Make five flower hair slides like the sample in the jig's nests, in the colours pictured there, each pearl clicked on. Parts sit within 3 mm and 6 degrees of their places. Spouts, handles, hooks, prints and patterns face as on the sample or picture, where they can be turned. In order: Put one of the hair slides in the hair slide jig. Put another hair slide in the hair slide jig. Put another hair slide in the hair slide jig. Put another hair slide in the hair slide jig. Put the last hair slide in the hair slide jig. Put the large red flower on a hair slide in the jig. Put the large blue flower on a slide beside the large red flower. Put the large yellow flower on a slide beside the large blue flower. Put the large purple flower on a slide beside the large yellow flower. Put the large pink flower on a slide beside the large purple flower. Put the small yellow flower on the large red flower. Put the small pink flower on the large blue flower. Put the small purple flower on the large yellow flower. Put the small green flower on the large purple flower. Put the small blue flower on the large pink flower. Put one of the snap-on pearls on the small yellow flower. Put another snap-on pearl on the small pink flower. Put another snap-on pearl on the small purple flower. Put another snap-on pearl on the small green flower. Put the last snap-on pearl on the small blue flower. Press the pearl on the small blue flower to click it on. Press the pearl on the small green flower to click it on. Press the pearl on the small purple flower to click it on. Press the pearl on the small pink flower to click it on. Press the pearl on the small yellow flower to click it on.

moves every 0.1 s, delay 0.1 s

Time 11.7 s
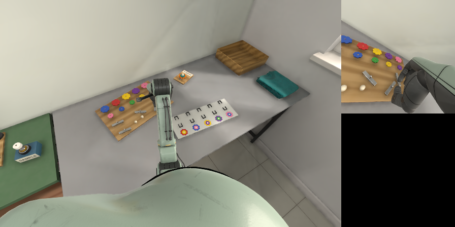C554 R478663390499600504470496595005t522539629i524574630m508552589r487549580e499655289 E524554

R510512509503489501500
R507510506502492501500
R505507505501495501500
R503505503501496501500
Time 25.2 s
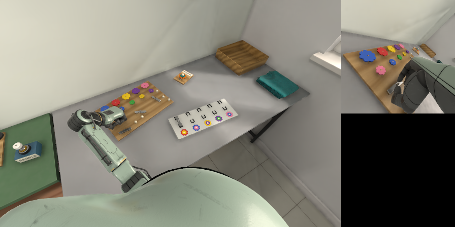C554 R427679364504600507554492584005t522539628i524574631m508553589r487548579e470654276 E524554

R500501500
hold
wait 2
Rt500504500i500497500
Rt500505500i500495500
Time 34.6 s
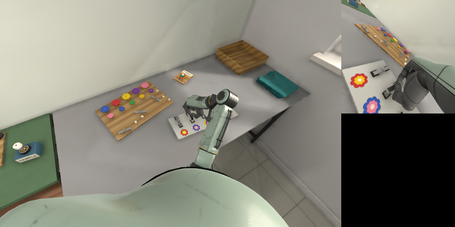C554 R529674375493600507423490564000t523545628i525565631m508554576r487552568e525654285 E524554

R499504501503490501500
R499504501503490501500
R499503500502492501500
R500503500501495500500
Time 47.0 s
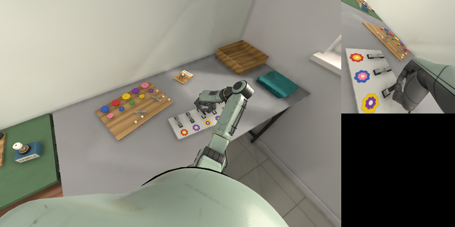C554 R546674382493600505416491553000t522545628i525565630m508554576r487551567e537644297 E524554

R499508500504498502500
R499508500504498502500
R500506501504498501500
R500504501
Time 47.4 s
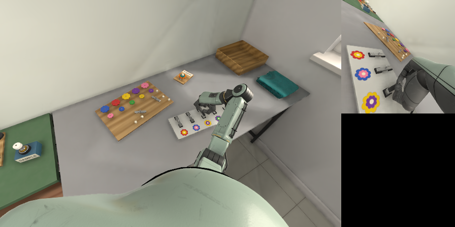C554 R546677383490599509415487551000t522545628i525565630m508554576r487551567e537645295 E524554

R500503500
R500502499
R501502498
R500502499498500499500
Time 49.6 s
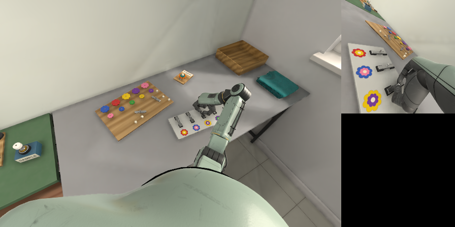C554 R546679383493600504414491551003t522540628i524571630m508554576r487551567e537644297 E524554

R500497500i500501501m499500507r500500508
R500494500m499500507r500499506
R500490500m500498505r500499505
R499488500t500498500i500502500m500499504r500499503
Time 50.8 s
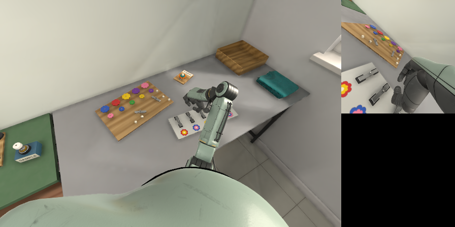C554 R528668382495600506435492576006t522538629i524574631m508552590r487549579e524653289 E524554

R450500498500528500500
R452500498500527501500
R454502499501527501500
R455503499501526500500
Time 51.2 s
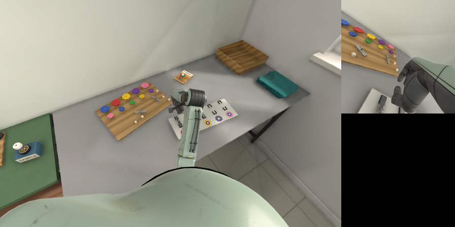C554 R509668382498600507468492594006t522538629i524575631m508552590r487549579e510659278 E524554

R456503499500525500500
R456503499500526500500
R456505499500526500500
R454506499500526500500
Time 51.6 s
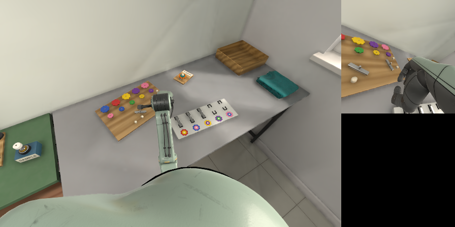C554 R487669381501600508512492599006t522538629i524575631m508552590r487549579e499660275 E524554

R454505499500527500500
R459505499500524500500
R466505500500520500500
R475505500500516500500
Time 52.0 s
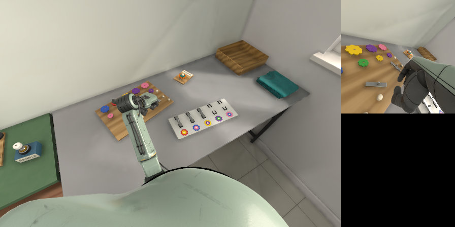C554 R467671381504600508549491587006t522538629i524575631m508552590r487549580e487657279 E524554

R482504500500511500500
R488504500499507500500
R493503499499504500500
R497502500500502500500
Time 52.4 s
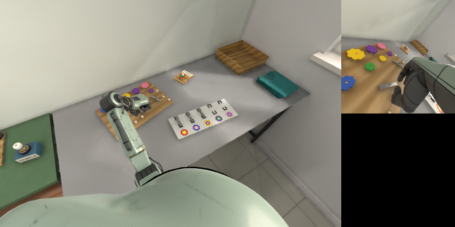C554 R459673381506600506565491576006t522538629i524575631m508552590r487549580e480654284 E524554

R499501500
hold
hold
hold
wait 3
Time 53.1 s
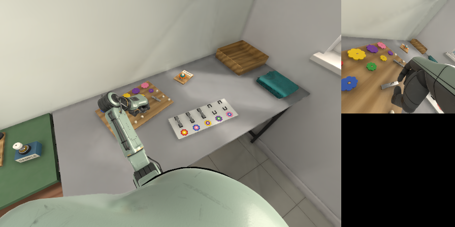C554 R458674380506600506566491575006t522538629i524575631m508552590r487549580e479653284 E524554

R499503504
R498506509500501501500
R498508509
R498508506
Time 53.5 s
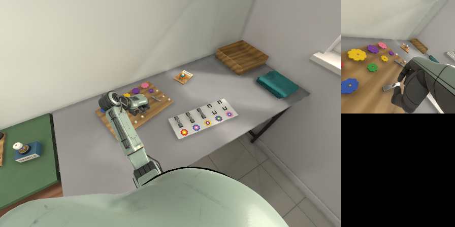C554 R457675382505600506566492574006t522538629i524575631m508552590r487549580e479653285 E524554

R499508502
R499507500
R500505500
R500503500
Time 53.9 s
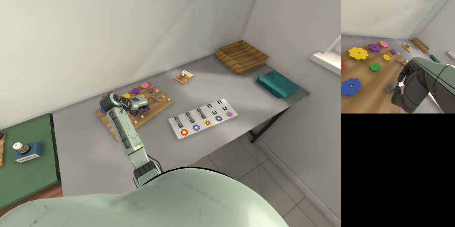C554 R456679384505600506567492574006t522538629i524575631m508552590r487549580e479653286 E524554

hold
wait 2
Rt500503500i500496500
Rt500505500i500495500
Ri500495500
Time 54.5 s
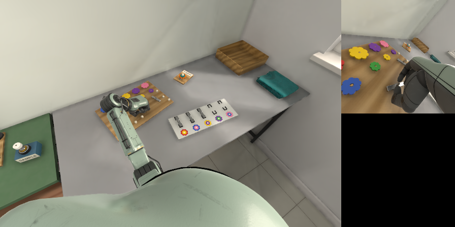C554 R457680384505600506567492574005t522539629i524574631m508552590r487549579e479653285 E524554

Rt500503500i500494500
Rt500502500i501494500
Rt500503500i501494500
Rt500504500i500499499
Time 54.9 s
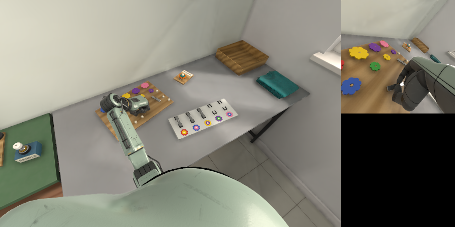C554 R457680384505600506567492574000t522543629i524568631m508552590r487549580e479653285 E524554

Rt500501499i500498498m500500499
Rt501503497i501495496m500500497r500500497
Rt501505496i501492496m500499496r500500496
R500498500m500500496
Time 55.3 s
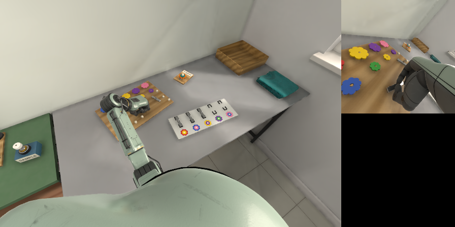C554 R457680384505600506567492574000t522544628i525565630m508552589r487549579e479653285 E524554

R500494500t501506497i501494497m500500496r500500497
R502489500t501507497m500500496r500500497
R506486500m500500496r500500497
R513485501500496500500m500500496r500501497
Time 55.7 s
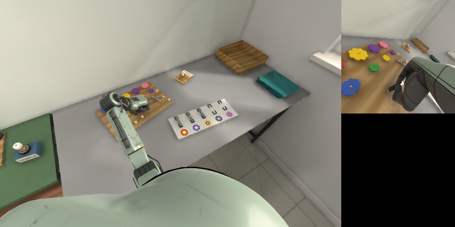C554 R457677384505600506567492574000t522545628i525564630m508552583r487549574e479652286 E524554

R523486502500490500500m500500496r500501497
R534488502500483500500
R543490502500478500500m500501497r500501497
R548492502500476500500
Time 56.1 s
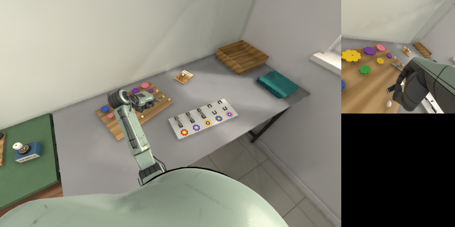C554 R464672384504600507558492581000t522545628i525564630m508552579r487550571e485655284 E524554

R549495502500475500500
R549497503500474500500m500501499r500501499
R549497503501475500500
R549498503501475500500
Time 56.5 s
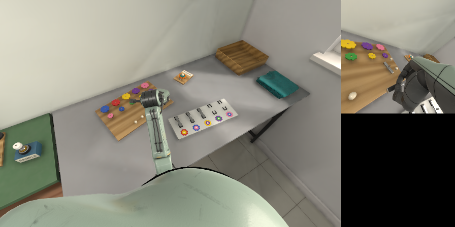C554 R487669386501600507520493598000t522545628i525564630m508553576r487551568e498659279 E524554

R548499503500475500500
R548500503500475500500
R549501503500474500500
R549502503500474500500
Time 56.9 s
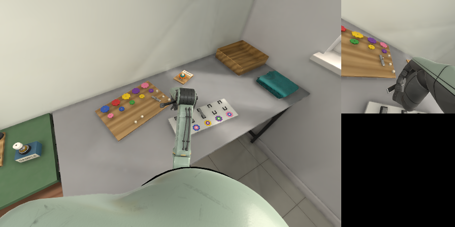C554 R509668387498600508482492598000t522545628i525564630m508554576r487551568e510658281 E524554

R549502503500475500500
R548502503500475500500
R548502503500475500500
R546503503500476500500
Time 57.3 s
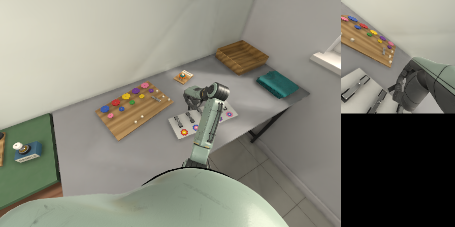C554 R528669388496600507450492586000t522545628i525564630m508554576r487551568e524652290 E524554

R542503503500478500500
R539504503500480500500
R536504502500481499500
R532504502500483499500
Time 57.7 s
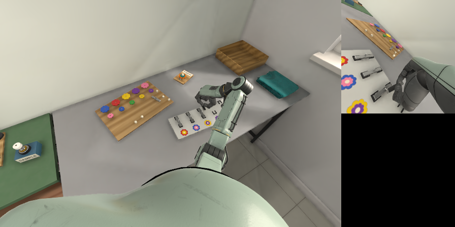C554 R549671389493600505421491560000t522545628i525564630m508554576r487551568e539640301 E524554

R526504502500487500500
R519503501500490500500
R512503500500493499500
R506502500500496499500
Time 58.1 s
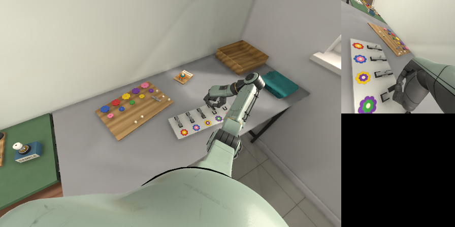C554 R561673390491600504410491542000t522545628i525564630m508554576r487551568e548629308 E524554

R503502500
R502501501500499499500
hold
hold
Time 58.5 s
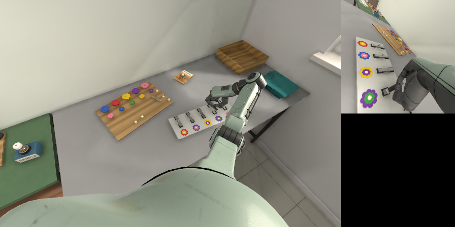C554 R563674390492600503408492538000t522545628i525564630m508554576r487551568e550626310 E524554

hold
hold
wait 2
R500502500501503501500
R499505500502506502500
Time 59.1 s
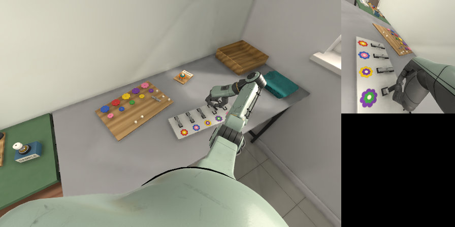C554 R563674390493600503408492538000t522545628i525564630m508554576r487551568e550626310 E524554

R499506499503507502500
R500506500504507501500
R500505500503506501500
R500504500502505501500
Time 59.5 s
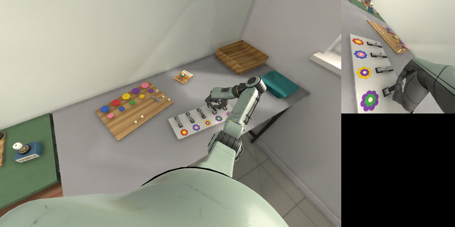C554 R563676390491599508412488546000t522545628i525564630m508554576r487551568e549631306 E524554

R500503500
R500503500t502507497i501495498
R500503499
R501502498
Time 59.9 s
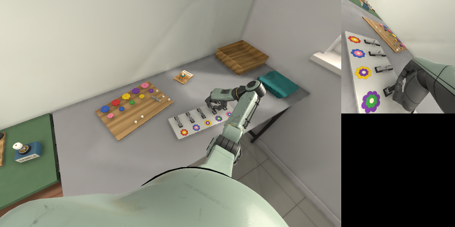C554 R563678390490599510414486550000t522545628i525564630m508554576r487551568e548633304 E524554

R501502499498500499500
R500503500496500498500
R499504500496500498500
R500503501497500499500
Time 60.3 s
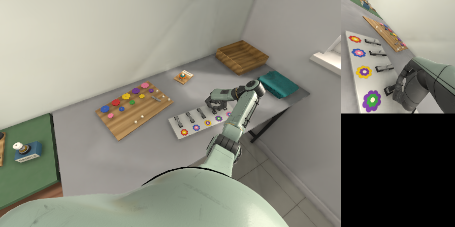C554 R563679390492599507414489550000t522546628i525565631m508554576r487551568e548633305 E524554

R500502500498500500500
hold
hold
R500496500
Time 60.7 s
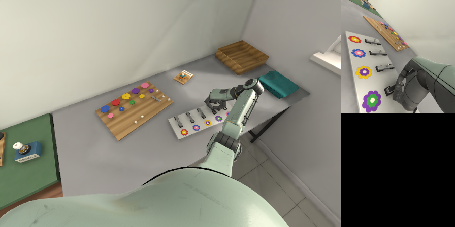C554 R563679390493600504414491550000t522546628i525565631m508554576r487551568e548632306 E524554

R500490499
R500488500
R500490500
R500493500
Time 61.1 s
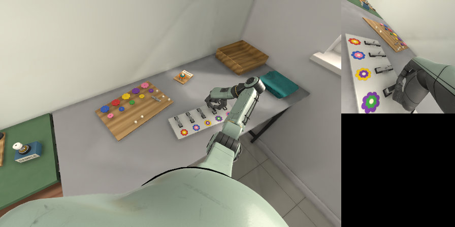C554 R563676390493600504414491551000t522545628i525565631m508554576r487551568e548631306 E524554

R500496500
hold
R500499500
R500499500t502506497i501493496
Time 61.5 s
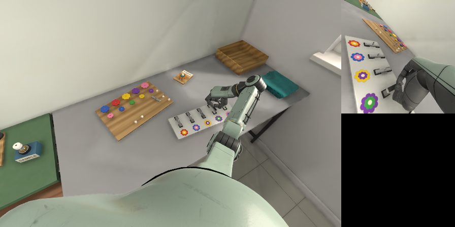C554 R563674390493600504414491550000t522545628i525565631m508554576r487551568e548631306 E524554

hold
hold
hold
hold
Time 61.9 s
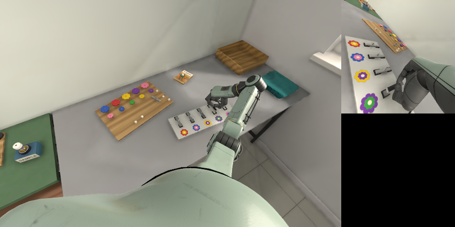C554 R563674390493600504414491550000t523545628i525565631m508554576r487551568e548631306 E524554

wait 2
R500504500502498501500
R500508500504496501500
R501509500504496501500
R501506500504497501500
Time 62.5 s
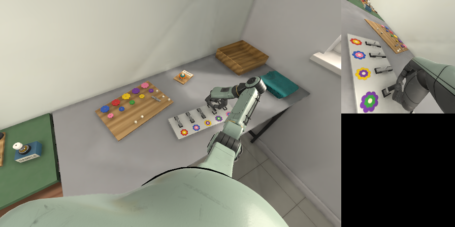C554 R563676390491599508412489547000t523545628i525565631m508554576r487551568e548631306 E524554

R500504500
R499504499
R500503499
R501502498
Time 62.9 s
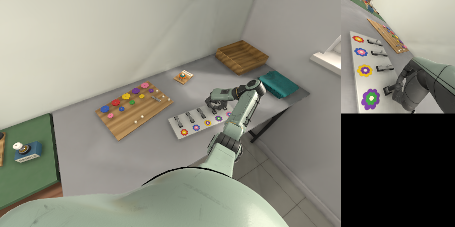C554 R563678390490599510412487545000t523545628i525565631m508554576r487551568e549632305 E524554

R501501499498500499500
R500502500496500499500
R499503501495500498500
R499503501496500498500
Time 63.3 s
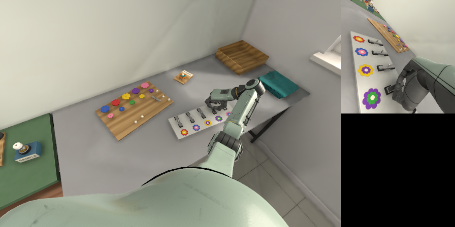C554 R563679390491599507411489545000t523545628i525565631m508554576r487551568e549631306 E524554

R500501501
hold
R500500500
hold
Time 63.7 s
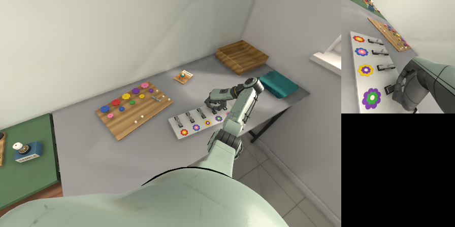C554 R563679390493600504411492545000t523545628i525565631m508554576r487551568e549629308 E524554

Rt501504498i501495497
Rt500502499i500498499
Rt500499500i500501500
hold
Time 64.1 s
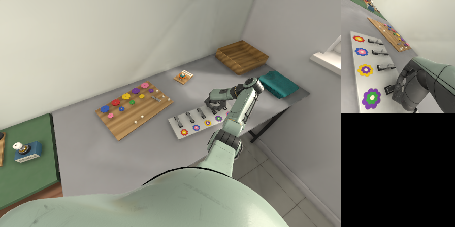C554 R563680390493600504411492545000t523545628i525565631m508554576r487551568e548630307 E524554

Rt500499500i500501500
Ri500501500
Rt501497500i500503500
Rt500494500i499507499m500499504r500499503
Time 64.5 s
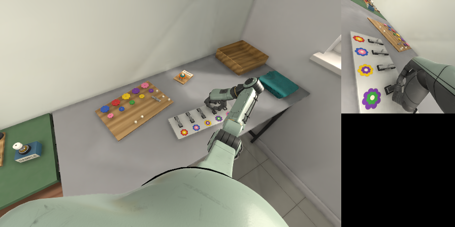C554 R563680390493600504411492545000t522543628i525567631m508554576r487551568e548630307 E524554

Rt500495500m500500507r500498507
Rt499498501i499503500m500500507r500497508
R500499500t500501501m500500507r500499507
R500497500m500500503r500500505
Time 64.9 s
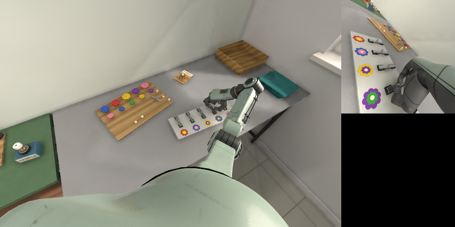C554 R563680390493600504411492546005t522539628i524573630m508553583r487548575e548630307 E524554

R500494500m500500503r500500503
R500491500m500500503
R500488500t500499500i500501500
R497486501m500500502r500500501
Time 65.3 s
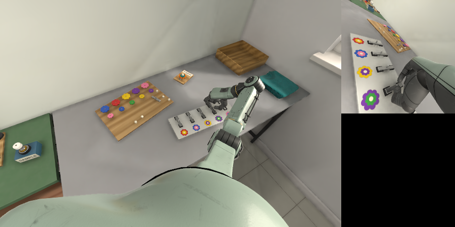C554 R563677390493600504411492545004t523540629i524573631m508553588r487548579e549630308 E524554

R492486502i500501500m500500502
R482487504500499500500
R472487507500497500500
R462490510499495500500
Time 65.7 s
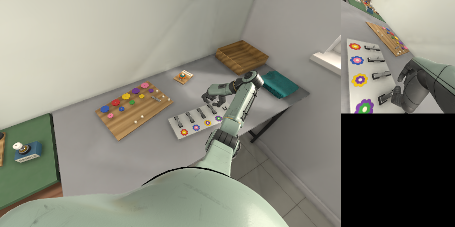C554 R557670392493600504411492545005t522539629i524574631m508553590r487548580e547630308 E524554

R455493511499495501500
R452496512500495501500
R452498512500495500500
R452500511500495500500
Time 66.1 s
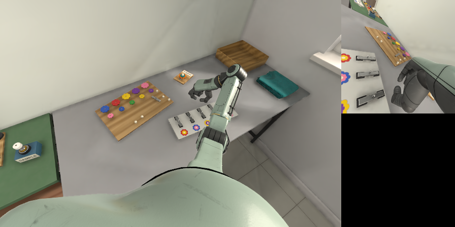C554 R538668397493600503408492538005t522539629i524574631m508553590r487548580e538631312 E524554

R452501511500494501500
R453502512500494501500
R453503512501495500500
R452504512501495500500
